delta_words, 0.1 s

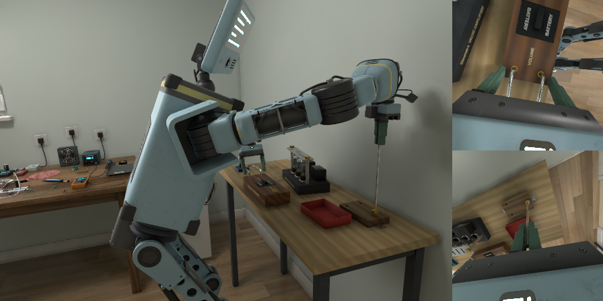R 483 216 922, 0 100 0, 10 0 -99, 6. L 111 424 1341, 12 91 -40, -96 1 -28, 88. Base. Camera 506, -1 23 97, 100 6 0

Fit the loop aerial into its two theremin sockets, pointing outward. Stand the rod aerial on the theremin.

R up 7 tipaway 0 close 6 L left 1 up 8 away 2 tipaway 0 B500500500
